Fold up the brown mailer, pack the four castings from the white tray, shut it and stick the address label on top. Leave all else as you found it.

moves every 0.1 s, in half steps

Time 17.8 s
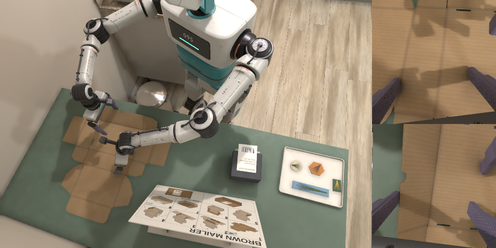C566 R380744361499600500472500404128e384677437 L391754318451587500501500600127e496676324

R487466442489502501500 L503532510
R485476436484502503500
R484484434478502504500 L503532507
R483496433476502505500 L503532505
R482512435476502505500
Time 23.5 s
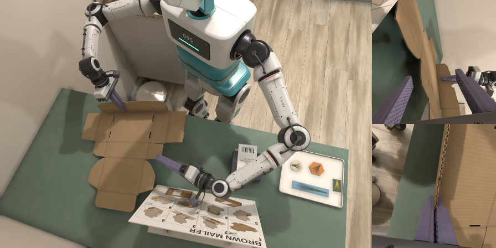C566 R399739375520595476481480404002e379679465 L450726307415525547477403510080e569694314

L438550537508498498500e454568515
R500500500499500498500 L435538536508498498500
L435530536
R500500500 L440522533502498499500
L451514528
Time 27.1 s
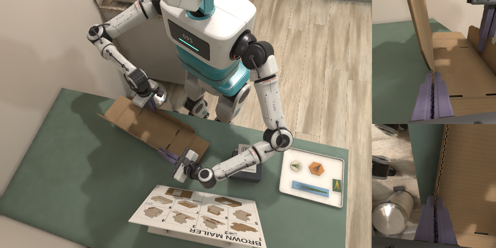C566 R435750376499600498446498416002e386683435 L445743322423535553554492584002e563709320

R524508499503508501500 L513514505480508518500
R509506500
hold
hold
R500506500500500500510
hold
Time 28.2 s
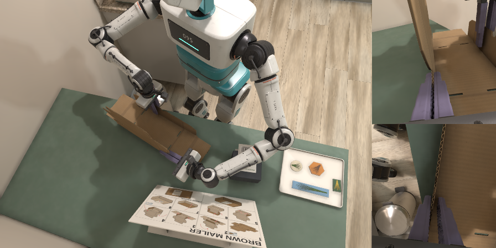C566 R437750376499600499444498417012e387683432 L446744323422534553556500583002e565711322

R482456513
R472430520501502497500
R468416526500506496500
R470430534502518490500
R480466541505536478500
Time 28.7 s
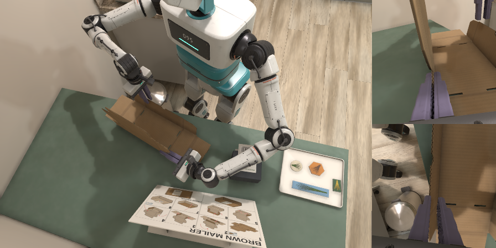C566 R429732383505600499435502424012e382675442 L446744323422534552556500583002e565711322

R488494544506548471500
R492506544507552468500
R493508541507554468500
R490506540507554468500
R490504540507554468500
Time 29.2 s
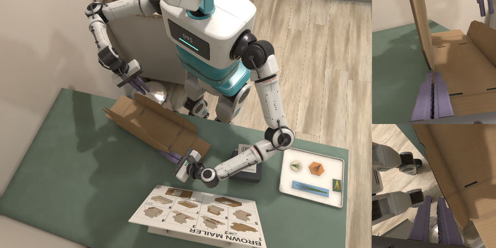C566 R427734395534594494411530465012e379680466 L446744323422534552556500583002e565711322

R492504539507554468500
R491508537507552468500
R491512533506552471500
R492524526506552471500
R495540518507552468500
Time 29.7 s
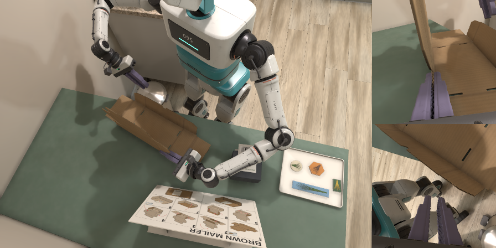C566 R425738403553581476419557513012e385679492 L446744323422534552556500583002e565711322

R495558509506552466500
R496570500507552468500
R483560484506540475500
R458532463501520488500e491514476
R443510450
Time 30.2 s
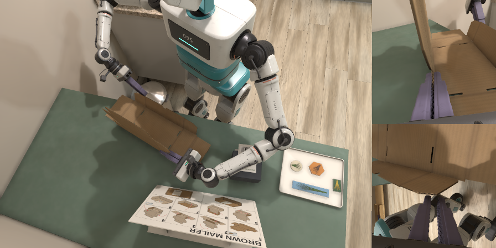C566 R418751399559570460442571540012e388682498 L446744323422534552556500583002e565711322

R438496445
R454492440
R479488428
R508486421
R532488424
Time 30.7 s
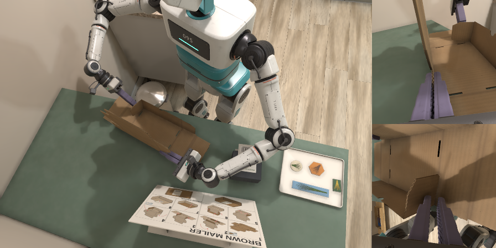C566 R412749380559571461441571539012e383687482 L446744322421534552555500584002e565711322

R553492439
R569500458e497508466
R573506481e499506480
R567508501e501504497
R531506509
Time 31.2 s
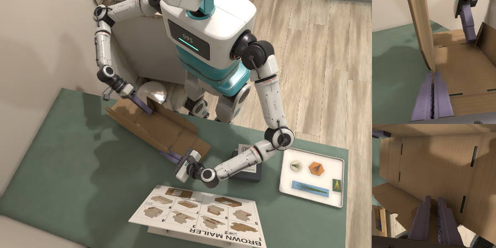C566 R429749373558571460441571539012e382690474 L446744323422534553556500583002e565711322

R474500506
R430496503
R409496504
R400498504
R400500504
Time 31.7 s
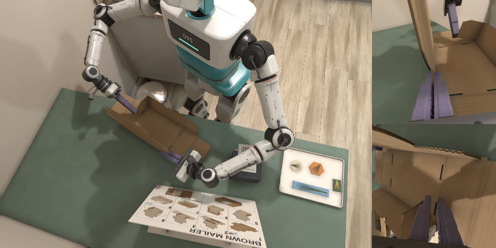C566 R408749375559570460442571539012e382689475 L446744323422534553556500583002e565711322

R400504504
R400504499
R405506483e495496444
R415506457
R444506434
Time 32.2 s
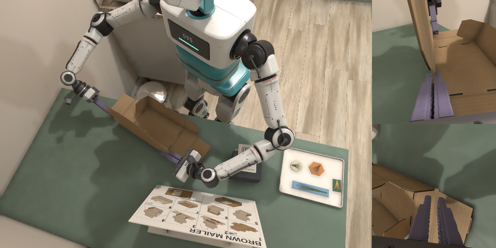C566 R383750369559570460442572539012e382689462 L446744323422534553556500583002e565711322

R482508422
R515508435
R539506466
R549504505
R550502538
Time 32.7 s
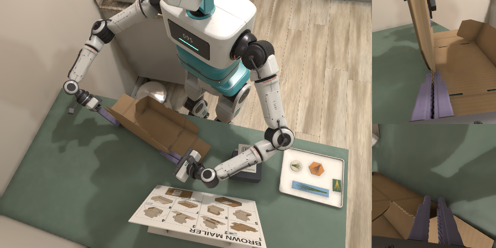C566 R390751361558571460441571539012e383691452 L446744323422534553556500583002e564711322

R557500546e489496574
R570500531e493494554
R578500505
R577500485
R568500465
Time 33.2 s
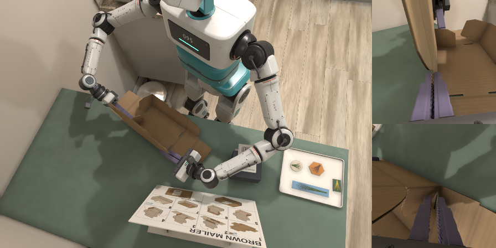C566 R409751364558571460441570540012e382691464 L446744323423534554557499582003e564711321

R554500447
R534500437
R514500438
R503498465
R495494513
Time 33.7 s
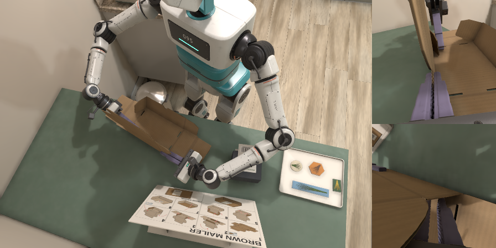C566 R414751352559570459443572539012e384694453 L447744322421533552555500583002e565711322

R484494554e489482545
R468492576
R454492580500500500500
R442496574500500496500
R434496565497498495500
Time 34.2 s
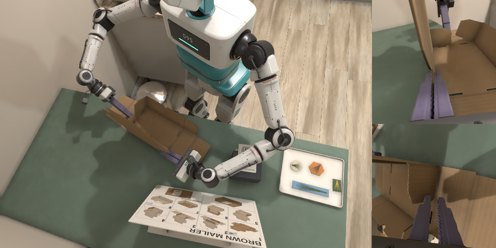C566 R402749372560569459443572539012e382690469 L446744323422534552556500583002e565711322

R433496563497498495500
R431498560497500493500
R428500557496500491500e502496517
R426500553494500492500e498494505
R426500549494500492500
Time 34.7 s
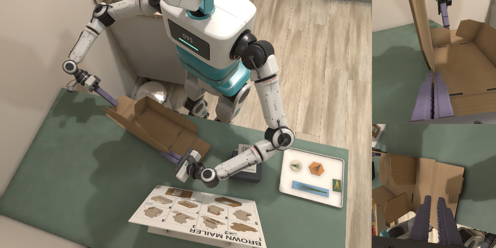C566 R382748388565562456449578535012e382689476 L446744323422534552556500583002e565711322

R434502543496500491500
R446502535496500491500
R465502524
R485502510
R498500501500498500500
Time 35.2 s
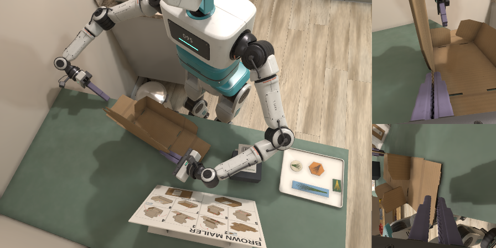C566 R372748395568557454453582532012e382691472 L446744323422534552556500583002e565711322

hold
hold
R501500497 L504486498504502509500
R504502494 L508472494510502517500
R519502484 L509468491511500519500
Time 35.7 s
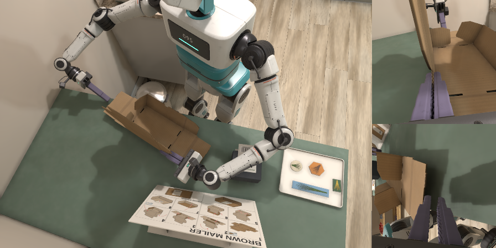C566 R373749393568557454453582532012e382691472 L447740322420526555556500583002e565712323

R536502474 L508472494510500515500
R557502462 L504484498506500508500
R574504451 L500498500
R577500448e502500508 L495514503496500495500
R572494452 L491526504489500487500
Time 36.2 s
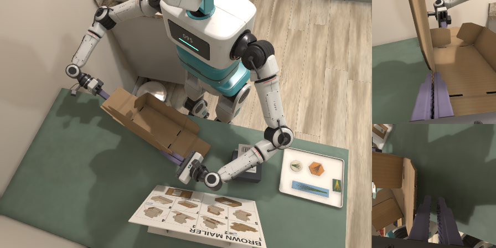C566 R391749381568557455452582532012e383692474 L447740322420524555557499582002e565713324

R559482461 L490530507489500486500
R543476470 L492526506489498486500
R525482483 L495514503
R508492494 L499510503495500498500
L500506500496500497500
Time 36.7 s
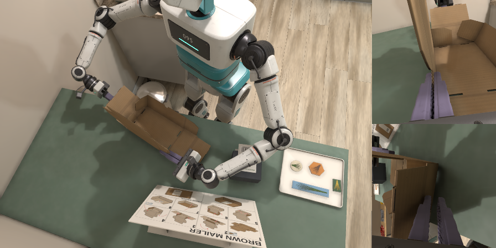C566 R399746376568558455452582532012e383692474 L446744323422532553556500583002e564712322

hold
hold
R507486519505514497540
R512476539513530494540
R514470551516536492540
R515470550517536490540
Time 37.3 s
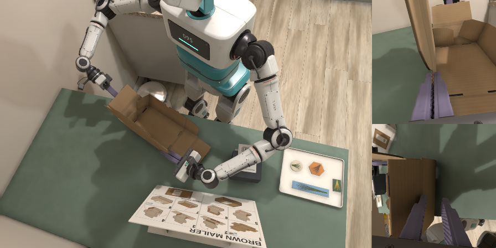C566 R401741383561560447462580547038e384686488 L446744323422532554557499582002e564712322

R522474541516538488522
R527480529517540485500
R531486518515540480500
R535490508512540479500
R536494505512542479500
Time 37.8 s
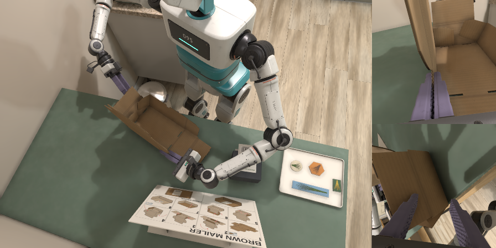C566 R408736390546560435497574567059e391676505 L446744323423534554557499582002e564712322

R537496507514542478500
R540498505513540476500
R543502502513538476500
R545506501514536473500
R543506497512532474500
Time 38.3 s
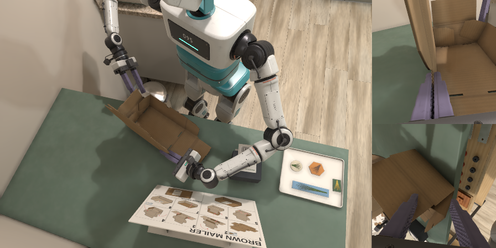C566 R419736391533560427539562568060e394672512 L446744323423534554557499582002e564711322

R540504485508520485500
R534502473502506495500
R518502473498498501500
R505500478498494505500
R495500476495488513500
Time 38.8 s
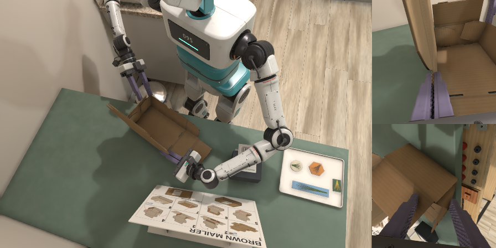C566 R426736386531560426547558567059e392676507 L446744322423534553557500582003e564711322

R488500470492484520500
R487498468491482522500e484510472
R488500470495482522500
R493504477517488521500
R497510484539496521500
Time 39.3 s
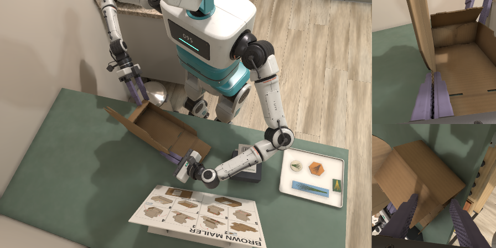C566 R423737380530566431525564573060e387679499 L446744322422534552556500583002e565711322

R495516485550504520500
R494520487554506521500
R493528490557504521500
R494534492558502523500
R494536496555496522500e504488352
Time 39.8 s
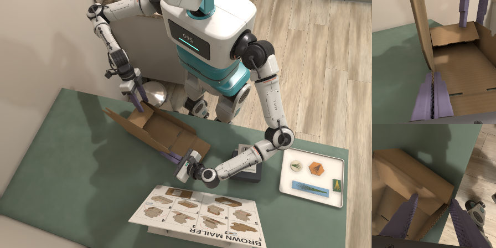C566 R423741377511595472518526595060e380682462 L446744322422534552555500583002e565711322

R493536503550484520500
R491532509533464518500
R493524512519444511500
R490516511507440505500
R489512505503444501500
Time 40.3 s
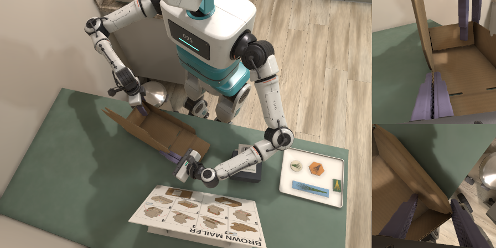C566 R421748379500600499479501598060e382680444 L446744322422534552556500583002e564711322

R490512503502448499500
R489512501500450500500
R488512499501448502500e498492501
R489514496501446502500
R491516495500446500500
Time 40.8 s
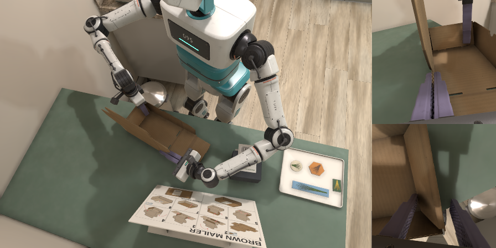C566 R418751379500600500434500575060e382680445 L446744323422534552556500583002e564711322

R489516496500450500500
R493510499500470500500
R497504499
hold
R500502500501500502500
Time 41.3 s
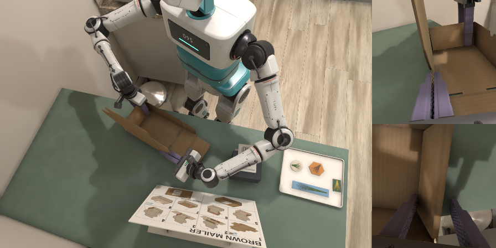C566 R417753378501600499418501557060e382680445 L446744323422534552556500583002e564711322

hold
R500500500
R500500500502500499460
R500500500502500499460
R500500500500500500460
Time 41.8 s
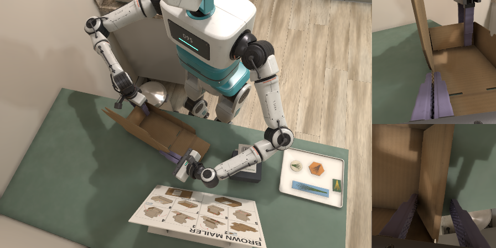C566 R417753378501600500418500557060e382680445 L446744323422534552556500583002e564711322

hold
R498500501500500500460
R495502504501502502476
R496504500501502502500
R500502496
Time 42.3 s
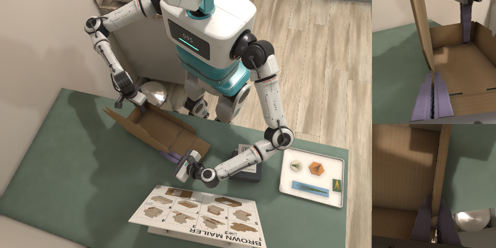C566 R417753379500600500417500556009e382680445 L446744322422534552556500583002e564711322

R500504496
R500504496500502500497
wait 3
R500514496
R501524497
R501534497
R501544497
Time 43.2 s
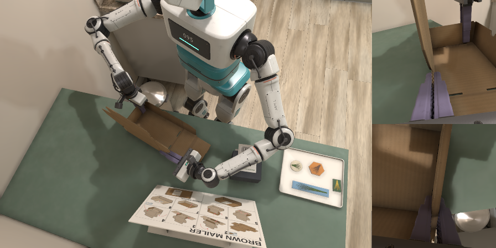C566 R417753378499600500417499556009e382680444 L446744322422534552555501583002e564711322

R501544497499504498504
hold
hold
hold
hold
